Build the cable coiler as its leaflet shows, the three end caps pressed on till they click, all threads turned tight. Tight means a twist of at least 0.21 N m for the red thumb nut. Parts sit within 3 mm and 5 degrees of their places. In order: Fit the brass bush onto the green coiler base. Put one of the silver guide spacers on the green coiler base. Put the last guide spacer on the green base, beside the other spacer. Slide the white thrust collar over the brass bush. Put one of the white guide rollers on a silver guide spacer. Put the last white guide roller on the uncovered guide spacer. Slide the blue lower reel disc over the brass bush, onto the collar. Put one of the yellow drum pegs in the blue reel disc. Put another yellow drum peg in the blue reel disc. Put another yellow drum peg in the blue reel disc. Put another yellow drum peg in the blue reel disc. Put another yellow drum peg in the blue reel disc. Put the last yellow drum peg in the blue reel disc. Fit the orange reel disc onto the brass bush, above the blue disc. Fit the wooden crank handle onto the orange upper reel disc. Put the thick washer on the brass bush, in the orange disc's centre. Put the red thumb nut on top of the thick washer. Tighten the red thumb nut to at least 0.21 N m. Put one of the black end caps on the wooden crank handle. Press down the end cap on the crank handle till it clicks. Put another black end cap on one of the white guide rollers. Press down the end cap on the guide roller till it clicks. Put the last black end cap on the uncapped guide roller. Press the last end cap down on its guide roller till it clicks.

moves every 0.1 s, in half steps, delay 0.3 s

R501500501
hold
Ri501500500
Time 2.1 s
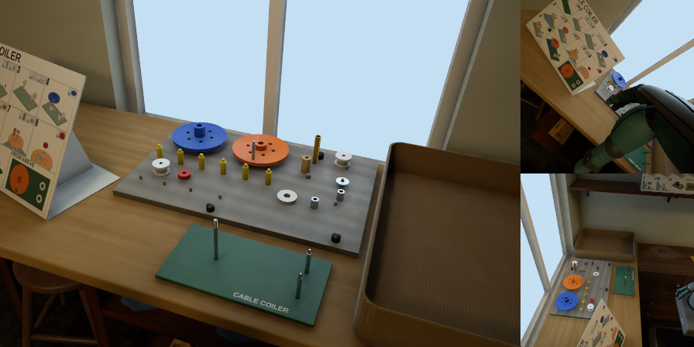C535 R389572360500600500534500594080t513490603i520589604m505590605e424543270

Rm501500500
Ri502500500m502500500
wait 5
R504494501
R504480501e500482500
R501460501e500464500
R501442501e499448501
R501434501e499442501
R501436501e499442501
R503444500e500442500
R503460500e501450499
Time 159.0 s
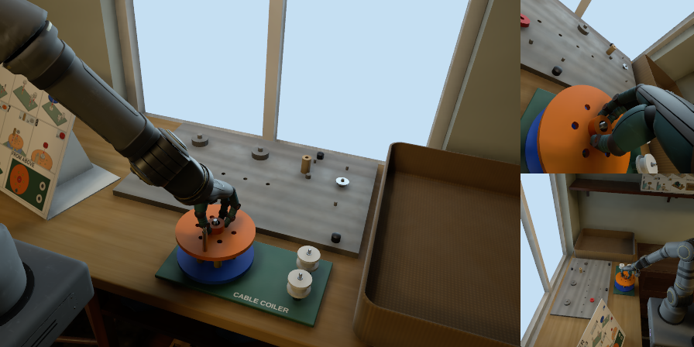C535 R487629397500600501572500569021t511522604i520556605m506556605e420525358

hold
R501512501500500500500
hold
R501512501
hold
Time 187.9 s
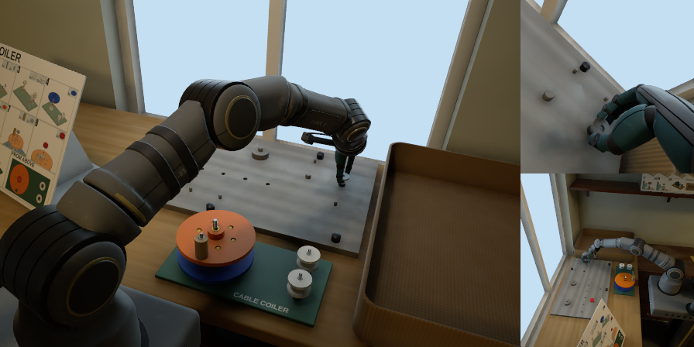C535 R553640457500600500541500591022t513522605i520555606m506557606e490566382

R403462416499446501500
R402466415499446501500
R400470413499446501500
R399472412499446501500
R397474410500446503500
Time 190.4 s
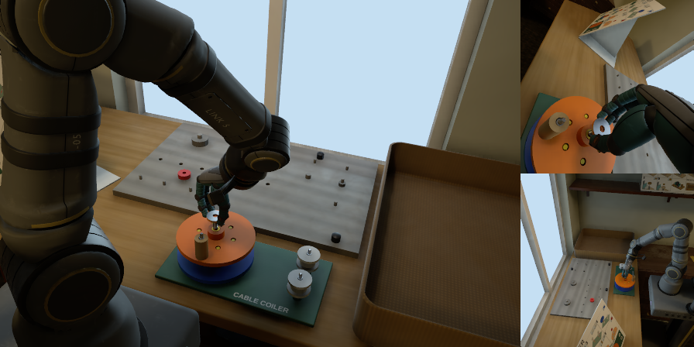C535 R486623397500600500436500577022t512521605i520555606m506557606e461525342

hold
R501500501
hold
hold
R497504503493500496500
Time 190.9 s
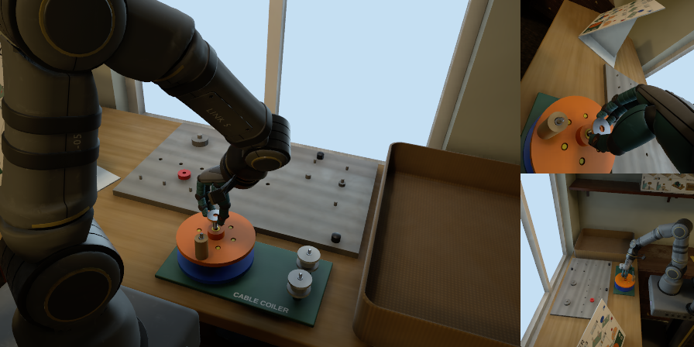C535 R486623397500600500436500577022t513521605i521555606m505557605e461525342

R496506504487500490500
R497508506486500489500
R499508504488500492500
R500506503
R500506500
R500504500
R501504499
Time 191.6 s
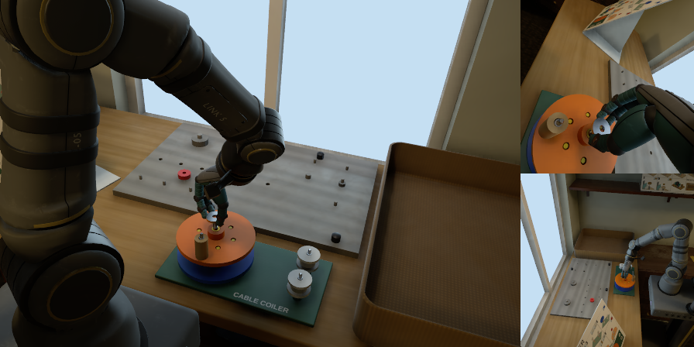C535 R486624398504600494436507577022t513521605i521555606m505557605e461525342

hold
R504504498
R503504497504500504500t500508499
R504504498509500505500
R504504498513500510500
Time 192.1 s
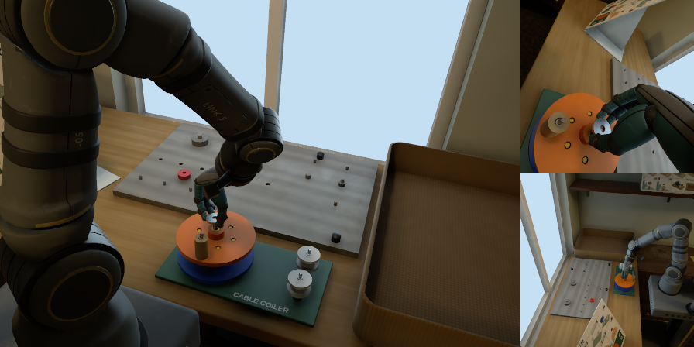C535 R486625398505600492436509576021t513522604i521555606m505557605e461525342

R503502500514500511500
hold
hold
hold
hold
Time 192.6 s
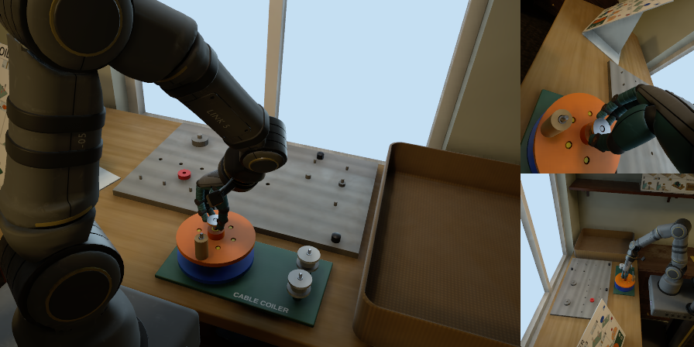C535 R486626397501600498436503577022t513521605i521554606m505557605e462525343

hold
R501510501
R501520501
R501526501
R501522501t499507498i499497499m500497499
R501514501t500502500i500499500m500499500
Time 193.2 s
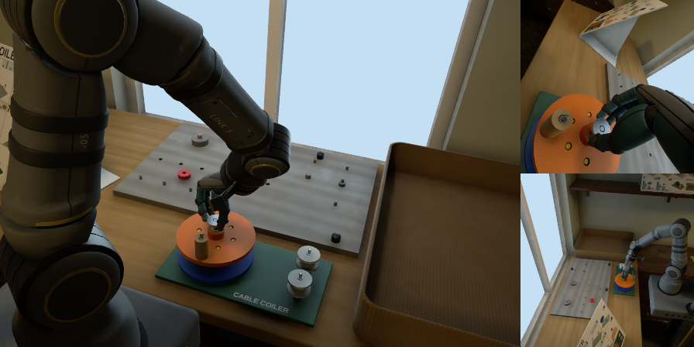C535 R486626397499600500436499577022t513521605i521554606m505556605e463525343

Rt500499500i500501500m500501500
Rt500499500i500502500m500502500
Rt500498500i500502500m500503500
R500502500t500497500i500503500m500503500
Rt500495500i500507500m500505500
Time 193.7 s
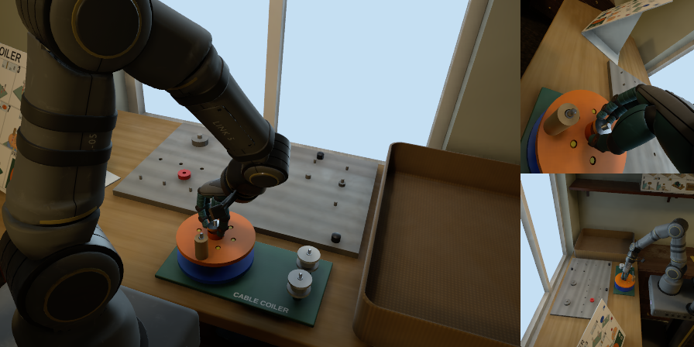C535 R486630397499600500436499577022t513521605i521555606m505557605e466526345

Rt500494499i500508499m500506500
Rt500496499m500504500
Rt500499500i499503500
hold
Rt500501500
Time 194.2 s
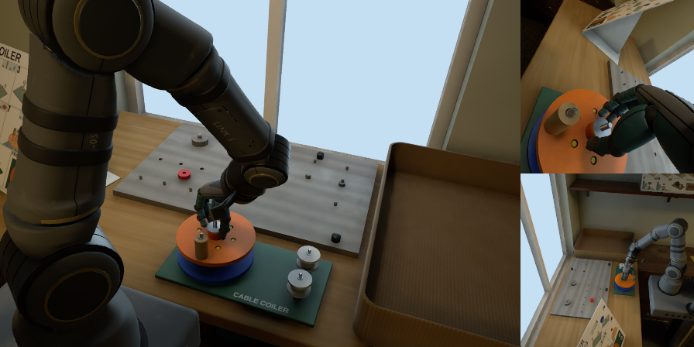C535 R486630397499600500436499577034t513515605i521562606m505563605e466526345

Ri500499500
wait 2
R501484501
R501466501
R501442501
R500426500
R500428500
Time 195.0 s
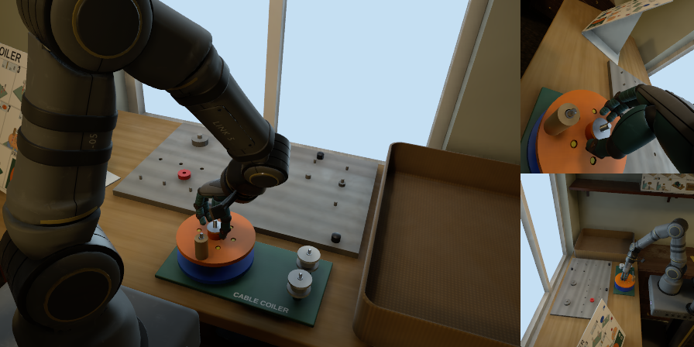C535 R486629397499600500436499577037t513515604i520564605m505564605e466526345

R500438500
R500460500
hold
hold
hold
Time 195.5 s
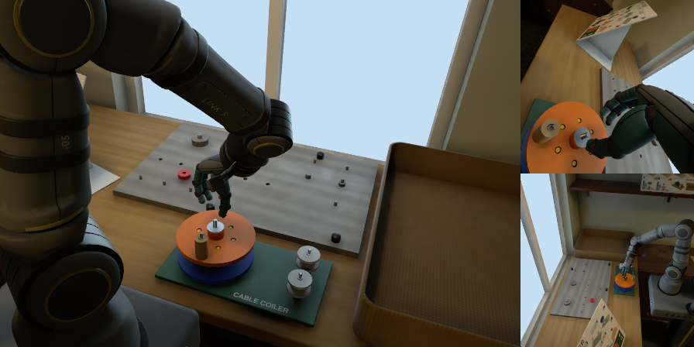C535 R486617397499600500436499577037t513515604i520564605m505564605e458524339

hold
B499500500
B491501500
B477503500
B461506501
B451508501
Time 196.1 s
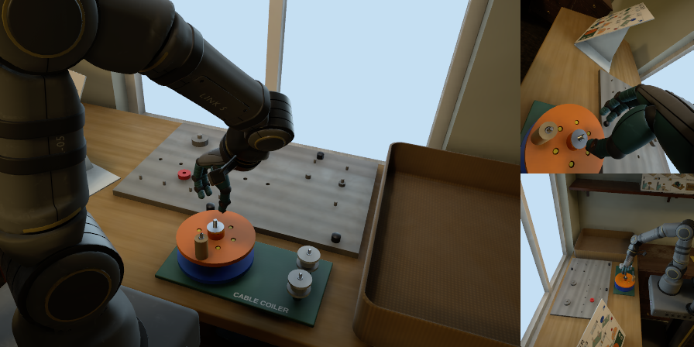C535 R486615397499600500436499577037t513515604i520564605m505564605e457524338

R498498496 B447508501
B451507500
B461506500
B476504500
hold
